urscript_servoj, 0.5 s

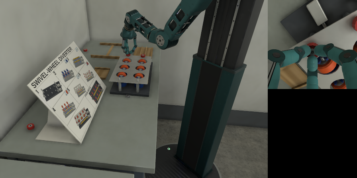R joints 90 26 82 -12 -70 -161, 57 -508 115, 0 -1 -100, 31 95 -1, 9, tips 0 -12 152, 11 6 152, -12 7 152. Torso joints 811. Base. Camera 805 467 632, -53 -65 -55, -78 63 1
servoj([1.5719, 0.4556, 1.4345, -0.2148, -1.2139, -2.8184])
rq_move(239)
set_thumb([0.000, -0.012, 0.152])
set_index([0.011, 0.006, 0.152])
set_middle([-0.012, 0.007, 0.152])
set_torso([0.811])
set_base([0.000, 0.000, 0.0000])

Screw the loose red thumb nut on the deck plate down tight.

servoj([1.4765, 0.6546, 1.0381, -0.6916, -1.6004, -1.7286])
rq_move(240)
set_thumb([0.000, -0.013, 0.153])
set_index([0.011, 0.006, 0.153])
set_middle([-0.010, 0.007, 0.153])
set_torso([0.810])
